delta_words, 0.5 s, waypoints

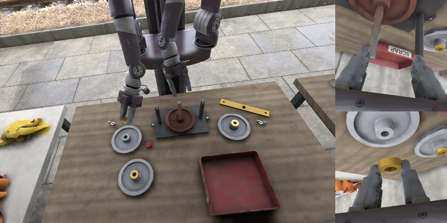R -232 581 391, -33 77 -55, 86 0 -51, 31. L 21 539 500, 26 76 -59, 92 -1 40, 62. Base. Camera 716, -7 81 59, 100 8 0

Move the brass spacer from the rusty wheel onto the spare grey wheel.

R left 18 down 46 near 4 cw 3 close 31 L left 31 down 78 near 10 cw 3 B500500500
